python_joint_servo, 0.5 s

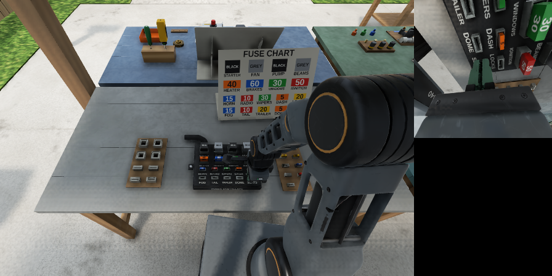R joints -12 16 142 -1 22 -86, 339 58 53, 1 0 -100, 99 14 1, 4. Torso joints 534. Base. Head 8 54. Camera 13 177 702, 58 8 -81, 14 -99 0
arm.servo_j([-0.206, 0.278, 2.471, -0.010, 0.385, -1.495])
arm.gripper.move(0.004)
torso.move(0.534)
base.move(0.000, 0.000, 0.000)
head.move(0.139, 0.939)

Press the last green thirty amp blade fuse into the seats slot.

arm.servo_j([-0.207, 0.267, 2.470, -0.010, 0.397, -1.495])
arm.gripper.move(0.015)
head.move(0.137, 0.939)
